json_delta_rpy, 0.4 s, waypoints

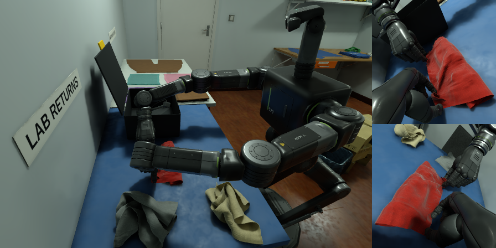R 637 -47 17, -9 -1 -100, 3 100 -1, 12, tips 15 28 124, 16 66 125, 6 44 72, -10 41 65, -21 39 59. L 638 113 18, -8 1 -100, -7 100 1, 12, tips 15 -28 124, 15 -66 126, 6 -43 74, -10 -41 65, -21 -39 60. Base. Camera 643 629 577, -19 -82 -53, -98 19 5

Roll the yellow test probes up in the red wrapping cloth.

{"right": {"position": {"x": 1.3, "y": 0.2, "z": 3.7}, "rotation": {"roll": 0.1, "pitch": 0.9, "yaw": 0.0}, "grip": 0.16, "thumb": {"thumb_x": 0.0, "thumb_y": -1.6, "thumb_z": 0.0}, "index": {"index_x": -0.4, "index_y": 1.6, "index_z": -0.1}, "middle": {"middle_x": 0.0, "middle_y": 0.0, "middle_z": 1.3}, "ring": {"ring_x": 0.0, "ring_y": -1.0, "ring_z": 0.6}, "little": {"little_x": 0.5, "little_y": 0.1, "little_z": 0.7}}, "left": {"position": {"x": 0.7, "y": 0.3, "z": 3.4}, "grip": 0.15, "thumb": {"thumb_x": 0.0, "thumb_y": 1.7, "thumb_z": -0.1}, "index": {"index_x": -0.2, "index_y": -1.8, "index_z": 0.0}, "middle": {"middle_x": -0.3, "middle_y": -0.1, "middle_z": -0.6}, "ring": {"ring_x": 0.0, "ring_y": 0.9, "ring_z": 0.6}, "little": {"little_x": 0.3, "little_y": 0.0, "little_z": 0.1}}, "base": {"forward": -0.6, "left": 0.0, "turn_left": 0.0}}
